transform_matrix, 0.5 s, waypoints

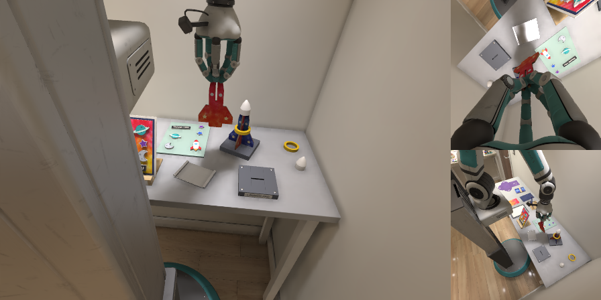R 321 -223 1150, 0 1 -100, 99 -16 0, 3, tips 0 -6 145, 12 -5 146, 6 9 146, -7 10 146, -12 -5 146. Base. Camera -218 -194 1333, 78 -10 -61, -7 -99 7
matrix: 0.155 0.988 -0.004 0.321 0.988 -0.155 0.006 -0.223 0.005 -0.005 -1.000 1.150; gripper: 0.003; thumb: 0.000 -0.006 0.145; index: 0.012 -0.005 0.146; middle: 0.006 0.009 0.146; ring: -0.007 0.010 0.146; little: -0.012 -0.005 0.146
base: 0.000 0.000 0.000

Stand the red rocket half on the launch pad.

matrix: 0.137 0.991 -0.007 0.241 0.991 -0.137 -0.004 -0.346 -0.005 -0.006 -1.000 1.059; gripper: 0.000; thumb: 0.000 0.002 0.139; index: -0.002 0.003 0.136; middle: -0.001 -0.004 0.137; ring: 0.001 -0.002 0.137; little: 0.001 0.003 0.137
